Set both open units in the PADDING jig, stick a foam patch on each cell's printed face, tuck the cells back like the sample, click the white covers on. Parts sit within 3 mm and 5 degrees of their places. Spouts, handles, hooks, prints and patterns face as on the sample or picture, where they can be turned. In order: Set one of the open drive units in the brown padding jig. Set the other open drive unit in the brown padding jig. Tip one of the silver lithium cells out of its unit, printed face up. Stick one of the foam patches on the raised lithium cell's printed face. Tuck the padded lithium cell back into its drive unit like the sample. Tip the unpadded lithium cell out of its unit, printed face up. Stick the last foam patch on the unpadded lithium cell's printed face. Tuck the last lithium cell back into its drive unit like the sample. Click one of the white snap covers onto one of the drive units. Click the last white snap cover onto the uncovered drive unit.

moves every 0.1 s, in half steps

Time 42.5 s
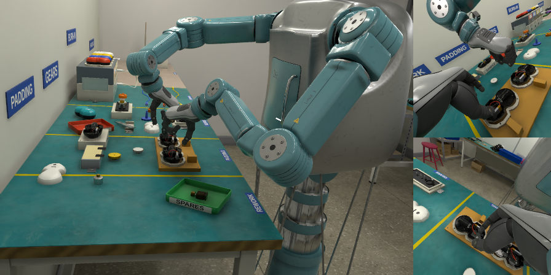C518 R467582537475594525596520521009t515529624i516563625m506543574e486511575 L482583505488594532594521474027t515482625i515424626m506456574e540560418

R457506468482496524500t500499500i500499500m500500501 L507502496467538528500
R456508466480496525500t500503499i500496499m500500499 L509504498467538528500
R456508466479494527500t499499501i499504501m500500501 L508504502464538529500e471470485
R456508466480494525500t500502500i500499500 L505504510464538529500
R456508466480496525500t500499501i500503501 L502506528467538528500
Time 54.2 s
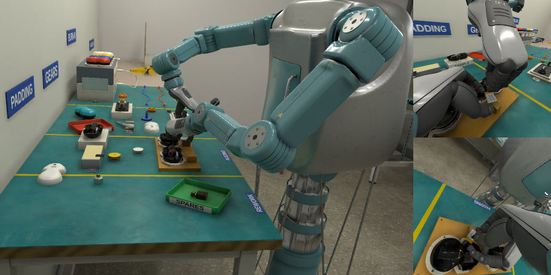C518 R486587544482598500594517472000t516540624i517551625m507545563e502517606 L485596540510573567599503483022t515479624i515428625m507457574e536562438

hold
hold
L499500502501502496500i499500500
L499500504500506492500
L497500503500508487500
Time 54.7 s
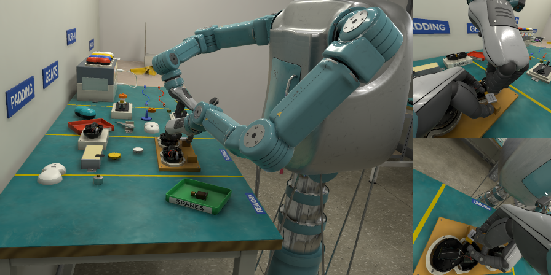C518 R486587544482598500594517472000t516540624i517551625m507545563e502517606 L485596541513573567598500481022t515479624i515428625m507457574e535561438

L497500503501506490500
L498500501500502494500i500499500
hold
hold
Lt500497500i500502500
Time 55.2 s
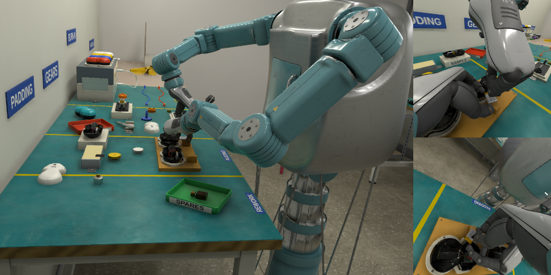C518 R486587544482598500594517472000t516540624i517551625m507545563e502517606 L485596541518572567598495479022t515479624i515428625m507457574e532559438

Lt500495500i500505500
hold
Lt500501500i500505500
Lt500501500i500506500
Li500506500
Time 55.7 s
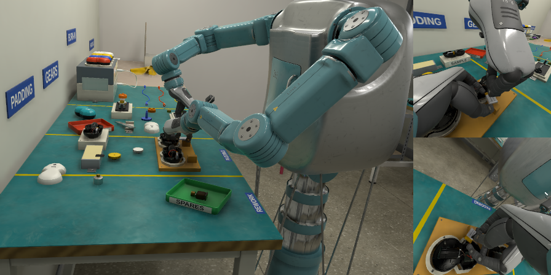C518 R486587544482598500594517472000t516540624i517551625m507545563e502517606 L484596541518572567598495479019t515478625i515431626m507457574e532559438

Lt501494499i501505499m499500499
Rt503510496 Lt501488498i502509497m500500497
hold
Lt500492499i500507499m500500497
Lt500493499i500506499m500500497
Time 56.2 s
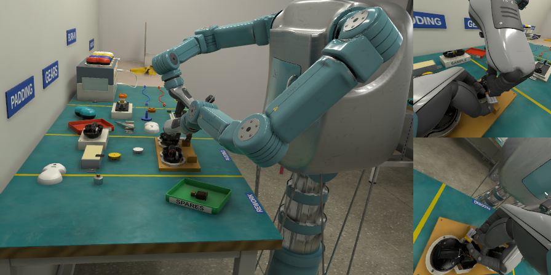C518 R486587544482598500594517472000t516541624i517552625m507545563e502517606 L485596541518572567598495479016t515476624i516432626m507457571e532559438

Lm500500497
Lm500500497
hold
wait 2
Lt501494499i501505499
Lt500498499i500501499m500500502
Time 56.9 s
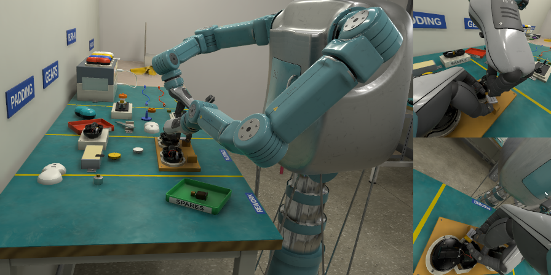C518 R486587544482598500594517472000t516541624i517552625m507545563e502517606 L485596541518572567598495479017t515476625i515432626m507457568e532559438

Lt500501500i500497500
Lt500503500i500496500m500500502
Li500496500m500500502
Lm500500502
Li500497500m500500504
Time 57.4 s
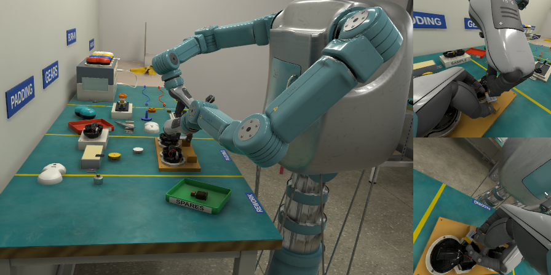C518 R486587544482598500594517472000t516541624i517552625m507545563e502517606 L485596541518572567598495479021t515479624i515428626m507457571e532559438

hold
L499500502500502500500
L499498502
L501498504502506501500
L502498507501510502500
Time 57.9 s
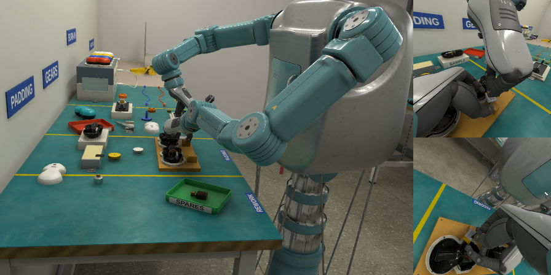C518 R486587544482598500594517472000t516541624i517552625m507545563e502517606 L485595542520572567597495477022t515479624i515426626m507457574e531558438

L501500504501510504500i499501500
L501502502
L500504500i500501500
Li500501500
hold
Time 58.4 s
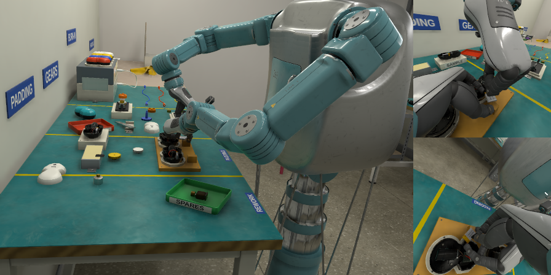C518 R486587544482598500594517472000t516541624i517552625m507545563e502517606 L485596542521572566596497472022t515479624i515427626m507457574e530557438

Li500501500
hold
hold
Li500501500
Li500501499
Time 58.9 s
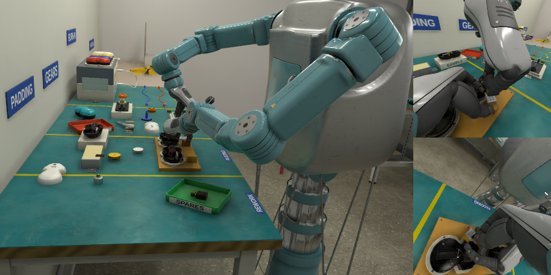C518 R486587544482598500594517472000t516541624i517552625m507545563e502517606 L485596542521572566596497472022t515479624i515427626m507457574e530557438

Lt500501500i500500499
L499500502
Li500499500
L498498501500502500500
L496498501i500499501
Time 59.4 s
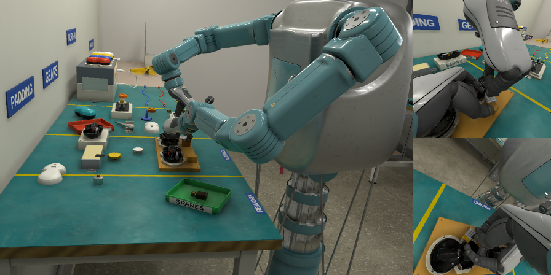C518 R486587544482598500594517472000t516541624i517552625m507545563e502517606 L484596542522572566596497472023t515480624i515427625m507457574e530557438

L498500501502506501500
Rt502509497 L499500502502508501500
L499502502500510500500
L499500504501510498500
L499500504502510499500
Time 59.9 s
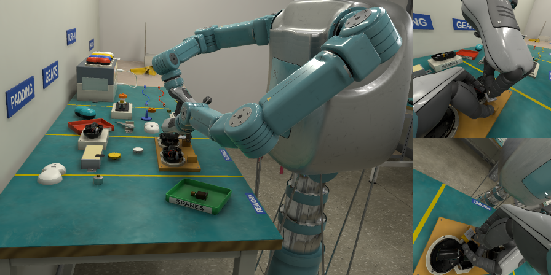C518 R486587544482598500594517472000t516541624i517552625m507545563e502517606 L484596543526571565594497465023t515480624i515427626m507457574e526553438

L499500502502508501500
hold
L500500500500502500500
hold
Li500500499
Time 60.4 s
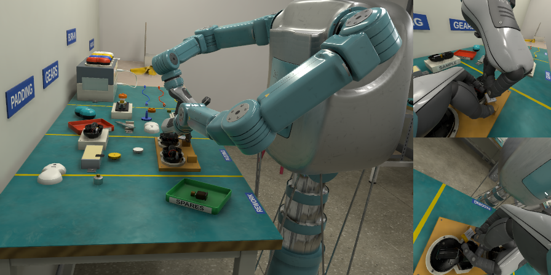C518 R486587544482598500594517472000t516541624i517552625m507545563e502517606 L484596543529571565592498462023t515480624i515427626m507457574e525552438

hold
hold
hold
Li500500501
hold
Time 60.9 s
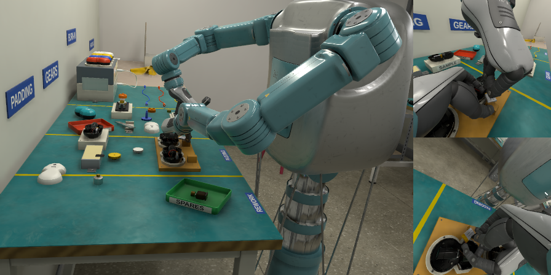C518 R486587544482598500594517472000t516541624i517552625m507545563e502517606 L484596543529571565592498461023t515480624i515426625m507457574e525552438

L501500498500496500500
L501500498500494500500
L503502497500492500500
L504502495500490500500
L502502494500490500500
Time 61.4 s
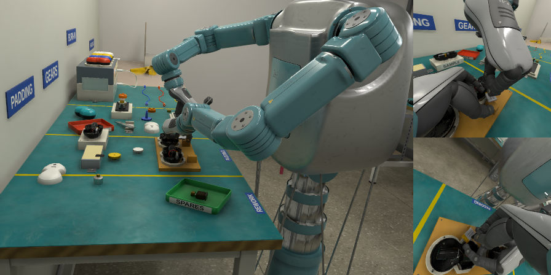C518 R486587544482598500594517472000t516541624i517552625m507545563e502517606 L485596542525571566594498467023t515480624i515426626m507457574e528555437

L501502496500490500500
L503500497500490500500
L504500495500490500500
L502500494500490500500i499500499
L501500496500492500500
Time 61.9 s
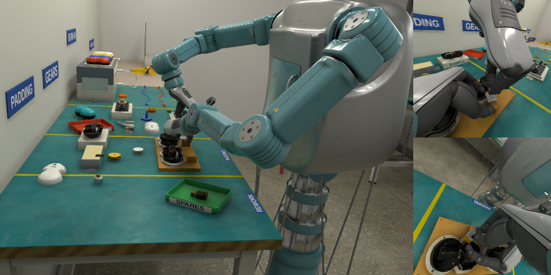C518 R486587544482598500594517472000t516541624i517552625m507545563e502517606 L485596541518571568597498476023t515480624i515427625m507457574e533559437

L501502496500492500500e506506500
L501500496500494500500e504504499
hold
Li500500501
hold
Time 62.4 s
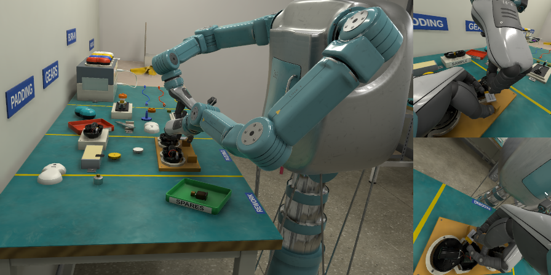C518 R486587544482598500594517472000t516541624i517552625m507545563e502517606 L485596541516571569598498480023t515480624i515426625m507457574e534560437

hold
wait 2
L500500500
L500496500
L500492500i501500500
L499490502
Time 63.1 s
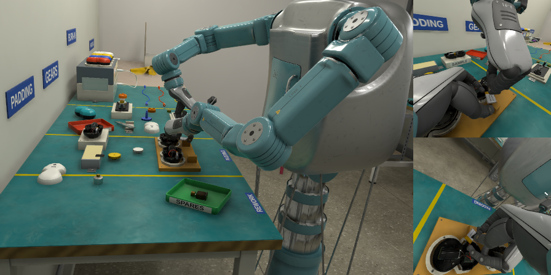C518 R486587544482598500594517472000t516541624i517552625m507545563e502517606 L485595540516571569598498480023t515480624i515426626m507457574e534560437

L499492502
L502494501
L500496500i499500500
hold
L500500500
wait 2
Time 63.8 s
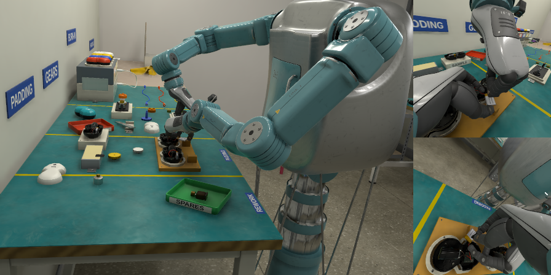C518 R486587544482598500594517472000t516541624i517552625m507545563e502517606 L485594541516571569598498479023t515480624i515426626m507457574e534560437

hold
L499500502500506500500t500498500i500504500
L498500506500514500500t501493499i501508499m500500499
L496498507500522500500t500498500i500503500m500500501
L496498507500524500500i500499500
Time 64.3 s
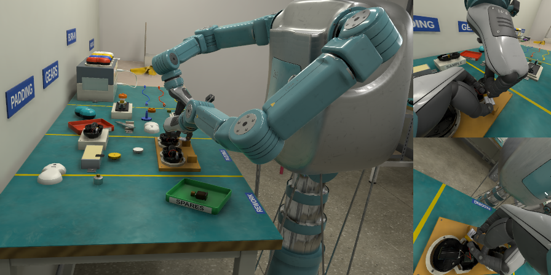C518 R486587544482598500594517472000t516541624i517552625m507545563e502517606 L485594542524571567595498468017t515476624i515431625m507457574e529556436

L496500505500518500500
L497502503500512500500t500501500
L499504502
L500506500
L500506500
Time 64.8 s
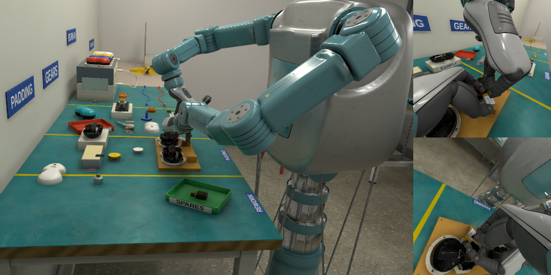C518 R486587544482598500594517472000t516541624i517552625m507545563e502517606 L485595542529571564592498461020t515477624i515429626m507457575e525551436

L500506500
hold
hold
hold
hold
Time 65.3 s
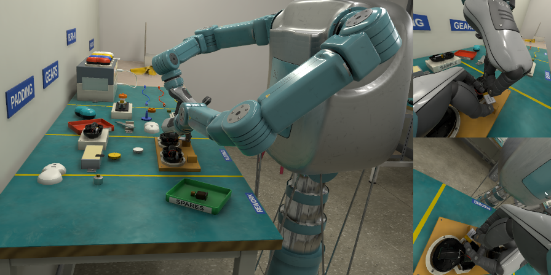C518 R486587544482598500594517472000t516541624i517552625m507545563e502517606 L485595542529571565592498461020t515477624i515429626m507457575e525552436

hold
L500502500t500495500i500506500
L500504500
Lt500499500i500506500
Lt500497500i500505499m500500499
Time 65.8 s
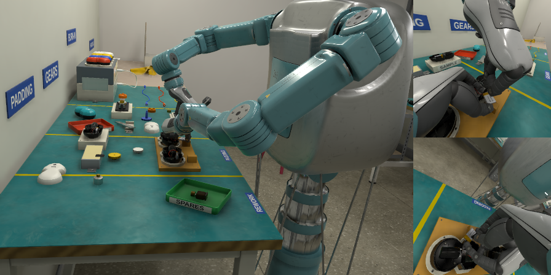C518 R486587544482598500594517472000t516541624i517552625m507545563e502517606 L485596542528571565592498461018t515476625i515431626m507457575e525552437

Lt501492499i501510498m500500498
Lt501488497i502513496m500500497
Lt501487497i502514496m500500497
Lt500489498i501512497m500500497
Lt500493499i500508499m500500497
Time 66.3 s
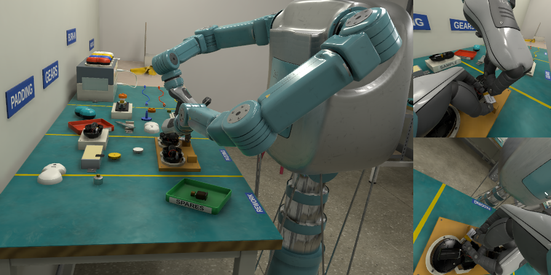C518 R486587544482598500594517472000t516541624i517552625m507545563e502517606 L485596542529571565592498461016t515475625i515432626m507457571e525552437

Lt500494499i500507499m500500497
Lt500493498i501508498m500500497
Lt500491498i501509498m500500497
Lt500492498i501508498
Lt500493499m500499499
hold
L502502501500498500500
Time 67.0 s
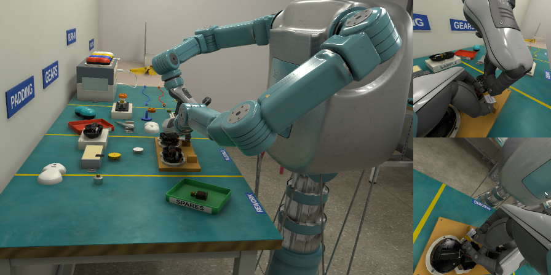C518 R486587544482598500594517472000t516541624i517552625m507545563e502517606 L485596542528571565592498462017t515476625i515432626m507456566e525552437

L502500499499492502500
L503498497498484506500t500492499
L504498495498480508500t500491498i501509498
L504498495498480508500t500490498i501510498m500500499
L504500495498482506500t500493499i500507499
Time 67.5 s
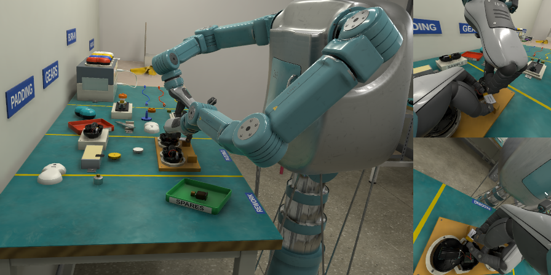C518 R486587544482598500594517472000t516541624i517552625m507545563e502517606 L485595541518573566596501472017t515476625i515432626m507456566e533559437

L501500496499486504500i501507499e522518504
Lm500500501
hold
hold
hold
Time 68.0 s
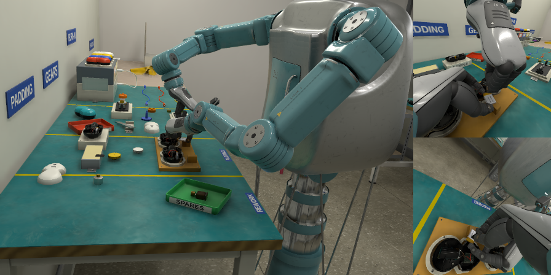C518 R486587544482598500594517472000t516541624i517552625m507545563e502517606 L485595541511573567598503480017t515476625i515432626m507456566e535561438

hold
R500506500
R501510498501500502500
R501514498503500503500
R501516498
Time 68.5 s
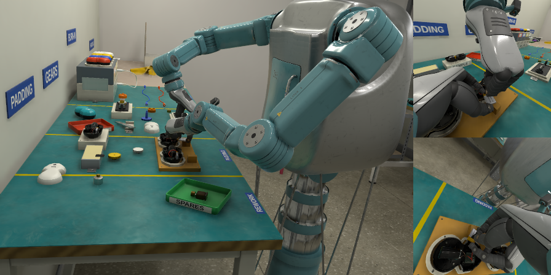C518 R486590544481598501594519472000t516541624i517552625m507545563e502518606 L485595541511573567598503480017t515476625i515432626m507456566e535561438

R501514498498500493500
R501510498497500482500
R500508500495500475500 L499500502
R498506501493500473500
R496506501493498473500t501508497i501491496
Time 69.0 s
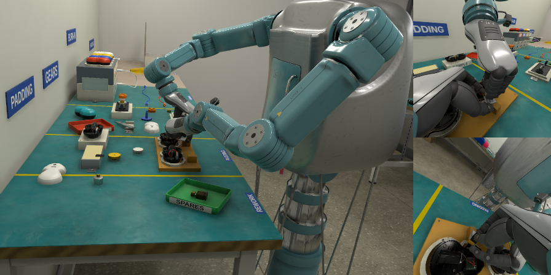C518 R486591543499600497596500472000t516541624i517552625m507545563e500521603 L485595541511573567598503480017t515476625i515432626m507456566e535561438

R496506501496498472500
R496506501495500474500
R496506501494500477500
R498506499496500486500
R500506500500500494500
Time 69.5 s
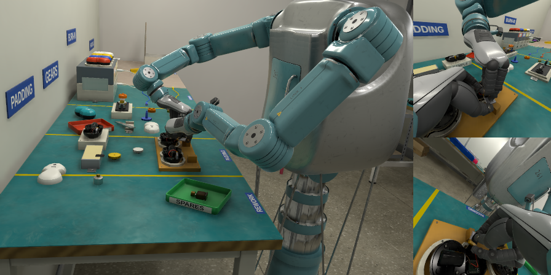C518 R486592543517598494594481473000t516541623i517552625m507545563e498525597 L485595541511573567598503480017t515476625i515432626m507456566e535561438

hold
R500504500
hold
hold
R500502500500498500500
R502500501500494500500
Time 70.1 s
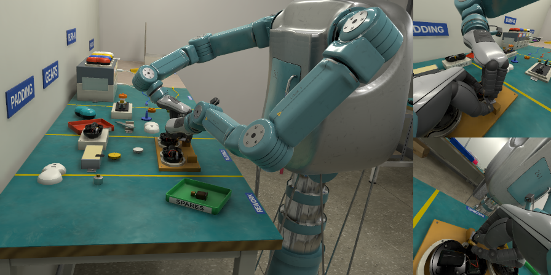C518 R486592543518598494595481474000t516541623i517552625m507545563e498525596 L485595541511573567598503480017t515476625i515432626m507456566e535561438

R502500501500488500500e492494491
R502502501500484500500
R502502501500488500500
hold
hold
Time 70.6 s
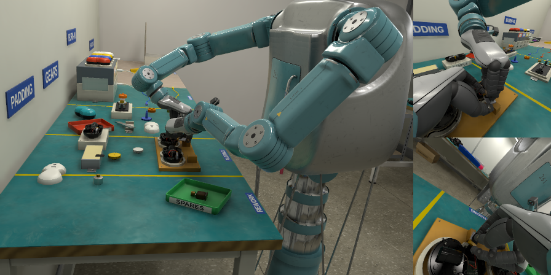C518 R487592544518598496597482482000t516541623i517552625m507545563e496524595 L485595541511573567598503480017t515476625i515432626m507456566e535561438

hold
hold
R500504500
hold
hold
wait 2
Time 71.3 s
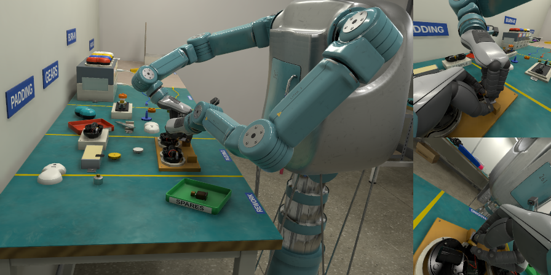C518 R487592543518598496597482482000t516541623i517552625m507545563e496524594 L485595541511573567598503480017t515476625i515432626m507456566e535561438

Rt499495502i500503501
hold
Rt498493502i499503500
Rt497490502i499503500
Rt497489502
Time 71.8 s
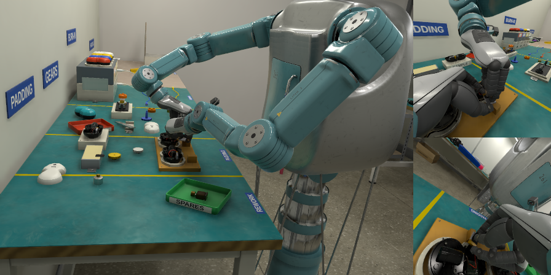C518 R487592544518598496597482482000t516541624i516555625m507545563e496524594 L485595541511573567598503480017t515476625i515432626m507456566e535561438

hold
Rt497488502i499503500
R500504500
hold
hold
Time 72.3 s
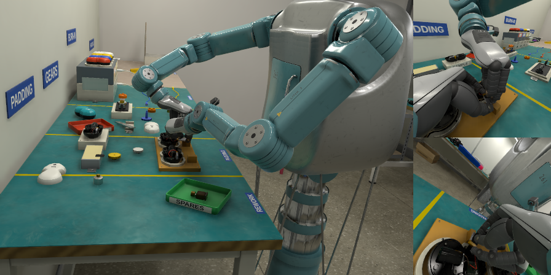C518 R487592544518598496597481482000t515539623i516557625m507545563e496524595 L485595541511573567598503480017t515476625i515432626m507456566e535561438

Ri500503500
hold
hold
Rt501504499i499503500 L500502500t500493498i500506498
Lt501495499i500505499
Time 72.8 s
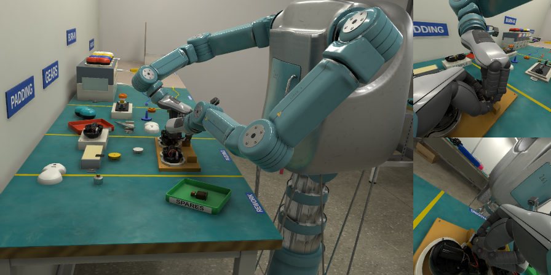C518 R487593544518598496597481482002t514534624i516559625m507545563e496524595 L485595541511573567598503480013t515473624i516435626m507456566e535561438

hold
Ri500503500 Lt501495499
hold
hold
Ri499503500
Ri499504500
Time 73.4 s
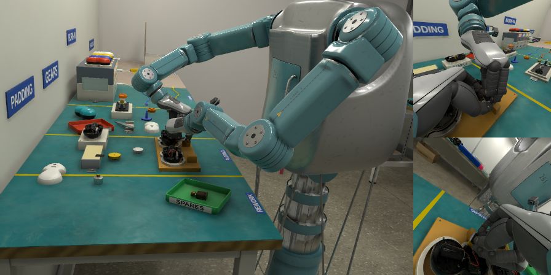C518 R487593544518598496597482482002t514536624i516561624m507545563e496524594 L485595541511573567598503480012t515473624i515435626m507456566e535561438

hold
Ri499505501
Ri499505501
Ri499505501
Ri499504500
